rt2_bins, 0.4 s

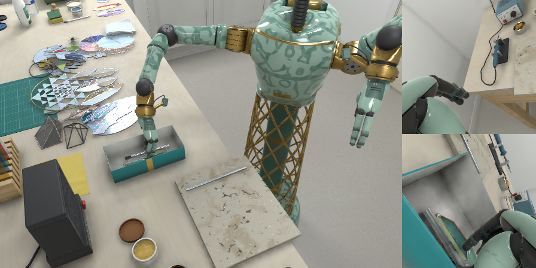R 455 -356 21, 21 -22 -95, 73 68 1, 13, tips 13 21 104, 13 57 105, 5 37 62. L 416 202 267, 0 0 -100, -100 0 0, 81, tips 13 10 103, 18 -89 104, 3 -89 105. Camera 1049 79 791, -66 -27 -70, -36 93 -3

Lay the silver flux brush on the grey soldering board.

0 128 128 128 128 128 128 231 128 132 128 128 125 128 128 128 128 128 128 128 128 128 128 0 128 128 128 128 128 128 128 128 128
